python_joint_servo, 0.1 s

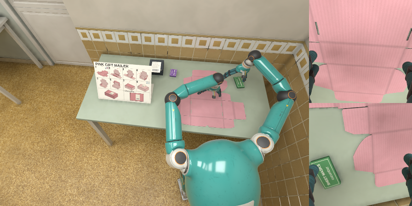R joints 124 78 -70 76 105 -98 -42, 605 -307 149, 8 15 -99, 29 94 17, 126, tips 0 -75 146, 12 74 147, -12 74 147. L joints 136 29 -75 79 94 -89 -24, 532 -108 110, 19 -8 -98, 26 97 -3, 126, tips 0 75 145, 12 -74 147, -12 -74 147. Torso joints 312. Base. Camera -104 355 1174, 51 -5 -86, -15 -99 -3
right.servo_j([2.166, 1.355, -1.221, 1.335, 1.838, -1.704, -0.737])
right.gripper.move(0.126)
right.move_thumb(0.000, -0.075, 0.146)
right.move_index(0.012, 0.074, 0.147)
right.move_middle(-0.012, 0.074, 0.147)
left.servo_j([2.365, 0.503, -1.302, 1.374, 1.638, -1.558, -0.426])
left.gripper.move(0.126)
left.move_thumb(0.000, 0.075, 0.145)
left.move_index(0.012, -0.074, 0.147)
left.move_middle(-0.012, -0.074, 0.147)
torso.move(0.312)
base.move(0.000, 0.000, 0.000)

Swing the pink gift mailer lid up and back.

right.servo_j([2.187, 1.342, -1.254, 1.337, 1.853, -1.721, -0.753])
